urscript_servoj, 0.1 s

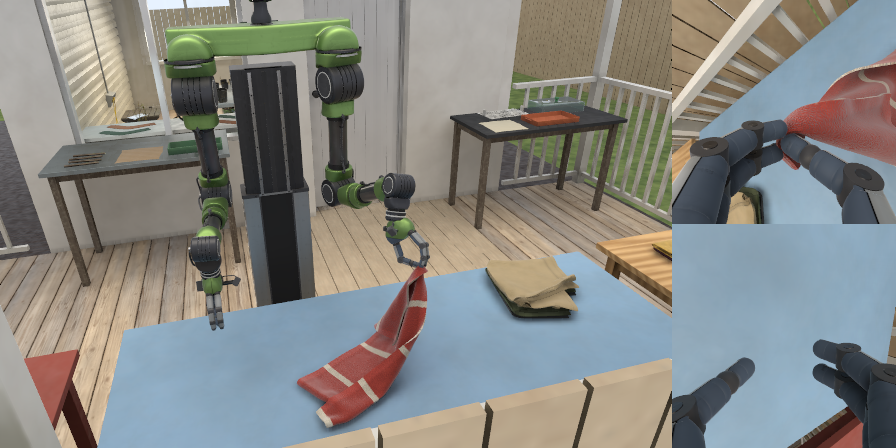R joints 7 -21 113 -1 -103 -7, 376 -250 946, 50 0 -87, 87 0 50, 50, tips 0 -34 146, 12 33 147, -12 32 147. L joints 20 -10 127 18 -103 33, 489 344 1113, 67 32 -67, -31 -69 -65, 0, tips 0 6 142, 12 -6 144, -12 -6 145. Torso joints 820. Base. Camera 1597 -141 1857, -87 19 -45, 23 97 -4
servoj([0.1185, -0.3591, 1.9744, -0.0223, -1.7926, -0.1263]) # right
rq_move(154) # right
set_thumb([0.000, -0.034, 0.146]) # right
set_index([0.012, 0.033, 0.147]) # right
set_middle([-0.012, 0.032, 0.147]) # right
servoj([0.3458, -0.1664, 2.2098, 0.3087, -1.7916, 0.5778]) # left
rq_move(255) # left
set_thumb([0.000, 0.006, 0.142]) # left
set_index([0.012, -0.006, 0.144]) # left
set_middle([-0.012, -0.006, 0.145]) # left
set_torso([0.820])
set_base([0.000, 0.000, 0.0000])

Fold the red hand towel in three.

servoj([0.3545, -0.1673, 2.2069, 0.3081, -1.7895, 0.5767]) # left
rq_move(254) # left
set_thumb([0.000, -0.011, 0.132]) # left
set_index([0.012, 0.007, 0.137]) # left
set_middle([-0.012, 0.008, 0.138]) # left
set_base([0.000, 0.000, 0.0002])
